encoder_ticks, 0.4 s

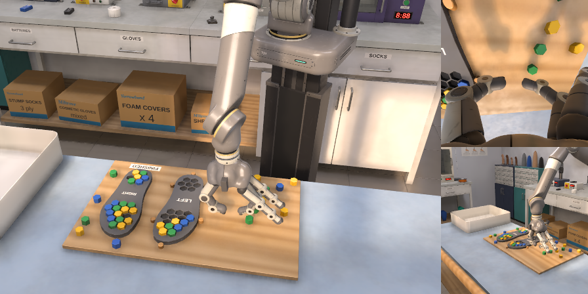R joints -6 55 4 96 -5 34 -114, 608 114 56, -3 9 -100, -33 94 10, 29, tips 0 -28 159, 30 124 157, 0 24 161, -30 124 157. Torso joints 882. Base. Camera 1385 534 862, -71 -42 -56, -52 86 1
1985,2674,2097,3145,1996,2439,752,29,0,-28,159,30,124,157,0,24,161,-30,124,157,882,0,0,2048

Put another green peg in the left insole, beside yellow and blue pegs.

1941,2670,2099,3179,2015,2399,813,28,0,-27,158,30,124,158,0,24,160,-30,124,157,882,0,0,2048
